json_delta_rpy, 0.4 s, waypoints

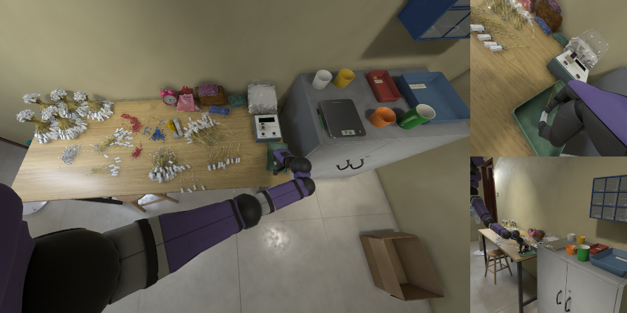R 444 312 20, 2 -8 -100, -16 98 -8, 5, tips 16 29 120, 16 63 122, 7 34 83, -8 30 74, -17 31 66. Base. Camera 205 56 813, 3 36 -93, 100 -8 0

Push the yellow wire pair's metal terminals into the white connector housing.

{"arm": {"position": {"x": -1.2, "y": 0.7, "z": -2.0}, "rotation": {"roll": -0.2, "pitch": 0.0, "yaw": 0.0}, "thumb": {"thumb_x": -0.6, "thumb_y": 0.5, "thumb_z": 0.3}, "index": {"index_x": -0.3, "index_y": 3.2, "index_z": 0.5}, "middle": {"middle_x": 0.0, "middle_y": -1.1, "middle_z": -1.3}, "ring": {"ring_x": 0.1, "ring_y": 0.1, "ring_z": -0.6}, "little": {"little_x": 0.4, "little_y": 0.9, "little_z": -0.9}}}
